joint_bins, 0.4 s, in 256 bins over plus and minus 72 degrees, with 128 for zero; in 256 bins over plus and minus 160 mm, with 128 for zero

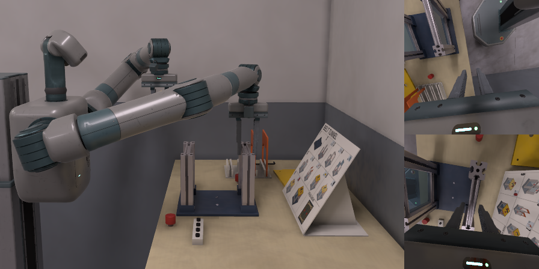R joints 107 -7 -92 55 -73 96 -27, 654 135 193, 0 0 -100, 100 1 0, 42. L joints 142 65 -102 133 131 -101 -20, 343 317 276, 0 0 -100, -100 1 0, 30. Torso joints 553. Base. Camera 519 -1511 580, -1 98 -20, 100 1 0

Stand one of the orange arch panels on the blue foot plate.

133 132 131 129 131 134 126 84 118 129 122 107 111 124 105 60 128 128 128 128
